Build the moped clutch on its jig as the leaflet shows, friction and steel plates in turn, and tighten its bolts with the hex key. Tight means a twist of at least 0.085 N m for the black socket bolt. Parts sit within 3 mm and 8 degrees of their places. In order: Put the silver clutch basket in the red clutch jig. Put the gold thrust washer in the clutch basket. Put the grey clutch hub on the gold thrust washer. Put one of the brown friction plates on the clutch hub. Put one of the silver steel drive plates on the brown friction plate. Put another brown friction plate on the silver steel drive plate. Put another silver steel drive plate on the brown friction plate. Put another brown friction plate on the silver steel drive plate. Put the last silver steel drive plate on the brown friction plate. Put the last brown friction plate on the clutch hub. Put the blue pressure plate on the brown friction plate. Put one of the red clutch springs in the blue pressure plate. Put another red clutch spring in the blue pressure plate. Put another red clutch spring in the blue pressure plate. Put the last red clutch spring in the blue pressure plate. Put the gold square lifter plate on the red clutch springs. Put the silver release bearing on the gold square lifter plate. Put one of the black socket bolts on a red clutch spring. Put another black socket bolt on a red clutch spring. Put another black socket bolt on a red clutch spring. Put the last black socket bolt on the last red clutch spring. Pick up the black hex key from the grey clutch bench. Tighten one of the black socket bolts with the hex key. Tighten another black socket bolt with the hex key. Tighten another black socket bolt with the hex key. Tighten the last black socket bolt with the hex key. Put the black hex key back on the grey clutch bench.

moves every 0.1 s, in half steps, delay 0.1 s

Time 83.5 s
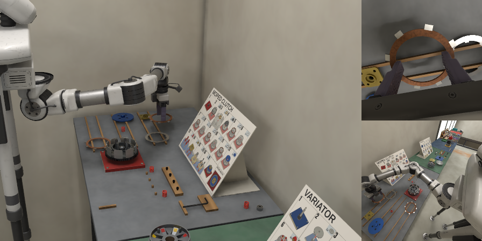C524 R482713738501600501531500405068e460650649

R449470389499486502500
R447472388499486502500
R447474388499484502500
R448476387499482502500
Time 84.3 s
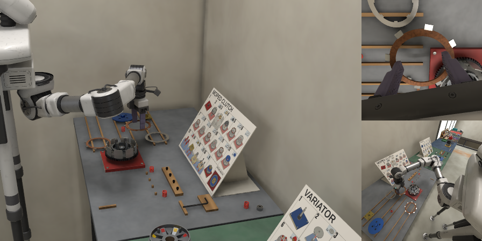C524 R460702689501600501552500414068e443643600

R448496391499482502500e409516403
R452506400499486502500e409522417
R467518429499492502500
R481522460
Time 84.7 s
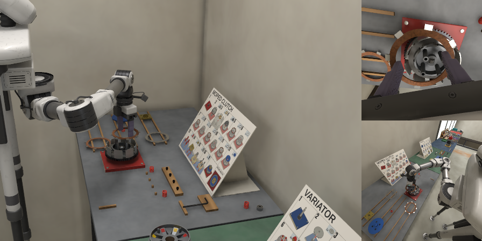C524 R449702666501600500562500422068e424647579

R493516483
hold
hold
hold
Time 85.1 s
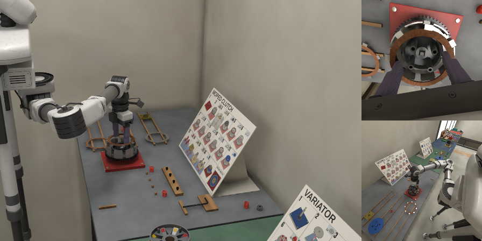C524 R447705661500600500563500423068e419650574

R502502501
R502504501498498499500
R502506501
R500508500
R500510500
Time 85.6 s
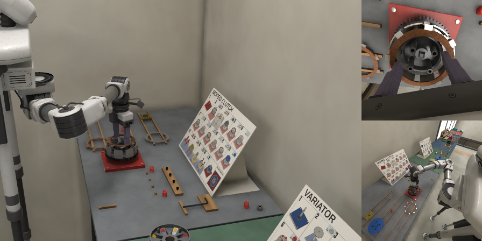C524 R447706661500600499564499423068e419649575

R500510500
R500510500
R500510500
R500508500
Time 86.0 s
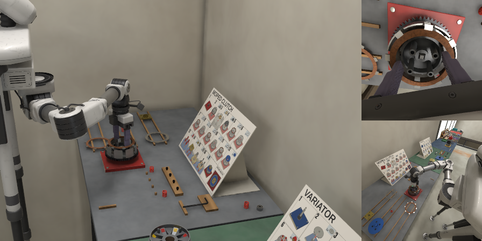C524 R447708661500600499564499423068e420650575

R500506500
R500504500
R500504500
hold
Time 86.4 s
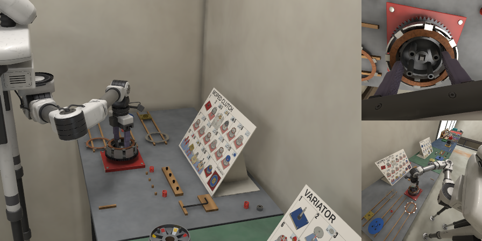C524 R447709661500600499564499423068e420651575

R500504500
R500504500
R500506500
R500506500
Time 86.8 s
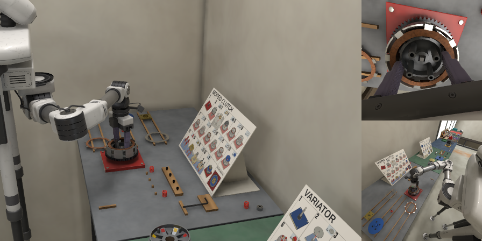C524 R447710661500600499564499423068e420651575

R500506500
R500504500
R500504500
R500504500
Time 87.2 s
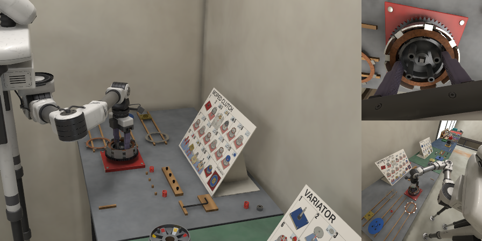C524 R447711661500600499564499423068e420652575

hold
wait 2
R500500500500500500493
hold
hold
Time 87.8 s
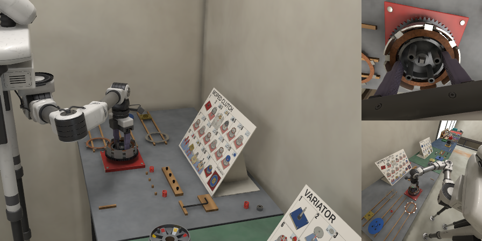C524 R447712661500600499564499423068e420652574

hold
hold
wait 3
R500486500
R500470500
